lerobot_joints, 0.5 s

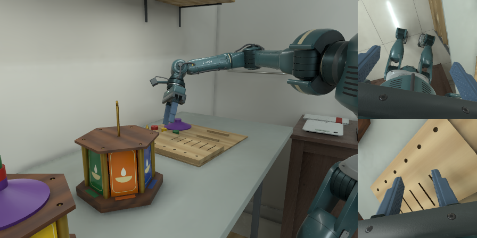R joints 86 107 -94 90 -60 66 -17, 339 -564 94, 39 34 -85, -5 -92 -40, 44. L joints 154 11 -113 77 -29 101 -121, 352 26 451, 0 0 -100, 0 -100 0, 110. Torso joints 376. Base. Camera 749 263 345, -46 -85 -26, -88 48 1
{"right_j1.pos": 85.7, "right_j2.pos": 107.0, "right_j3.pos": -94.5, "right_j4.pos": 90.5, "right_j5.pos": -59.9, "right_j6.pos": 66.2, "right_j7.pos": -17.1, "right_grip.pos": 40, "left_j1.pos": 154.0, "left_j2.pos": 11.0, "left_j3.pos": -112.8, "left_j4.pos": 76.8, "left_j5.pos": -28.6, "left_j6.pos": 100.9, "left_j7.pos": -121.4, "left_grip.pos": 100, "t1.pos": 376.5, "forward.pos": 0.0, "left.pos": 0.0, "turn_left.pos": 0.0}

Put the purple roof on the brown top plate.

{"right_j1.pos": 82.7, "right_j2.pos": 112.3, "right_j3.pos": -92.7, "right_j4.pos": 81.0, "right_j5.pos": -66.8, "right_j6.pos": 69.6, "right_j7.pos": -33.7, "right_grip.pos": 40, "left_j1.pos": 154.0, "left_j2.pos": 11.0, "left_j3.pos": -112.8, "left_j4.pos": 77.0, "left_j5.pos": -28.6, "left_j6.pos": 100.8, "left_j7.pos": -121.4, "left_grip.pos": 100, "t1.pos": 377.1, "forward.pos": -0.1, "left.pos": 0.0, "turn_left.pos": 0.0}
